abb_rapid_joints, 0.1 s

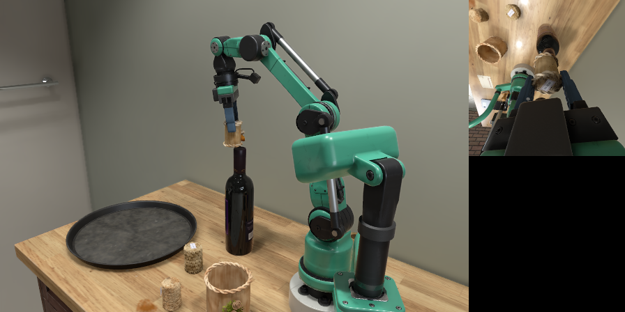R joints 36 13 53 -5 96 -36, 221 -178 343, -14 -1 -99, 0 -100 1, 40. Camera 87 682 562, 14 -94 -32, -99 -15 0
MoveAbsJ [35.6,12.7,52.7,-5.0,96.4,-35.9], vmax, fine, tool0;
g_MoveTo 40.3;

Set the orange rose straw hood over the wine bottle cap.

MoveAbsJ [37.7,10.1,54.2,-5.3,96.2,-38.0], vmax, fine, tool0;
g_MoveTo 36.5;
